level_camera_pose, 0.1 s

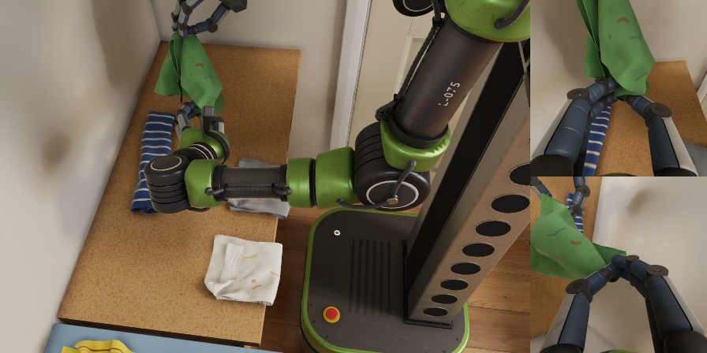R -169 617 764, -75 58 -32, -55 -81 -19, 0, tips 0 -5 146, 12 0 144, -12 6 148. L -158 749 678, -24 23 94, 93 32 15, 0, tips 0 5 146, 12 -4 147, -12 -5 147. Base. Camera 1697, -2 82 57, 100 3 0
R458654441425558468445419481000t500500500i500500500m500500500 L461687419476523594593532515000t500500500i500500500m500500500 B500500500

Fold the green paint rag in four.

R460659447425560473441421487000t500522487i500489494m500479489 L459681417469530590587546514000t500477487i500517491m500518491
